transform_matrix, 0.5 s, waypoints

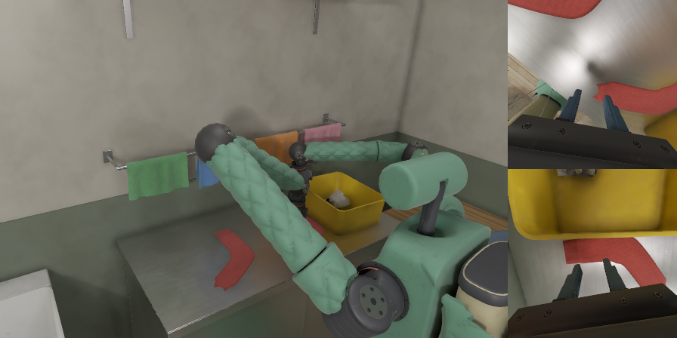R 795 -319 150, -2 -16 -99, -100 -1 2, 39. L 606 -85 117, 0 0 -100, 45 -89 0, 40. Base. Camera -270 881 948, 70 -59 -40, -64 -77 3
right matrix: 0.013 -1.000 -0.022 0.795 -0.987 -0.009 -0.160 -0.319 0.160 0.024 -0.987 0.150; gripper: 0.039
left matrix: 0.895 0.446 -0.001 0.606 0.446 -0.895 0.004 -0.085 0.001 -0.004 -1.000 0.117; gripper: 0.040
base: 0.000 0.000 0.000

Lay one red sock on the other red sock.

right matrix: -0.119 -0.993 -0.027 0.857 -0.970 0.122 -0.209 -0.330 0.211 0.001 -0.978 0.053; gripper: 0.035
left matrix: 0.895 0.447 0.000 0.601 0.447 -0.895 0.001 -0.148 0.000 -0.001 -1.000 0.050
